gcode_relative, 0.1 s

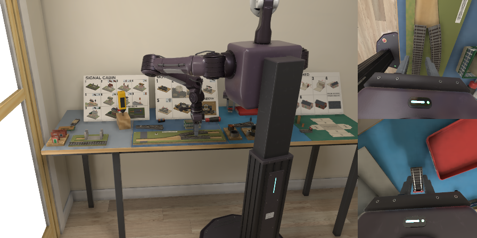R 608 -200 45, 0 0 -100, -54 -84 0, 29. L 324 183 54, -1 -1 -100, 97 -25 -1, 43. Base. Camera -1077 814 792, 86 -32 -40, -35 -94 1

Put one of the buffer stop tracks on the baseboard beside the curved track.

T1 G91 G1 X-6.9 Y6.7 Z18.5 A0.0 B-0.1 C2.9 S0.0
T2 G91 G1 X4.5 Y10.9 Z16.4 A0.2 B0.0 C1.4 S48.0
